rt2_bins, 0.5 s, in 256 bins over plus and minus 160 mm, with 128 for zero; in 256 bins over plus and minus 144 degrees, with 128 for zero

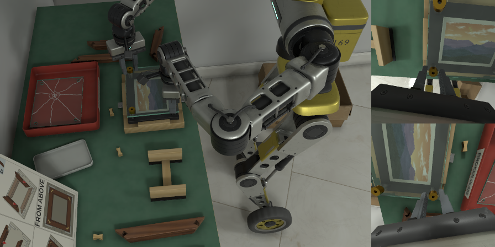R 550 -35 933, 0 1 -100, 93 38 0, 28. L 413 132 933, 0 0 -100, -9 -100 0, 28. Base. Camera 424 892 1834, -4 -61 -80, -100 6 0

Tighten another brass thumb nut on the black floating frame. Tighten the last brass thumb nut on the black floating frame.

0 128 128 128 128 128 185 190 128 128 128 128 128 185 190 128 128 128
